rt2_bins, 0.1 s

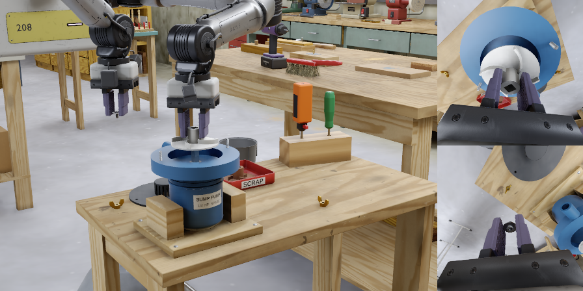R 310 62 232, 0 0 -100, 64 77 0, 19. L 529 136 218, 1 0 -100, -69 -72 -1, 27. Base. Camera 1582 -454 526, -82 50 -27, 53 85 -2

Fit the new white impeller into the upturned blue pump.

0 128 128 128 128 128 128 255 128 128 126 128 128 128 252 128 128 128
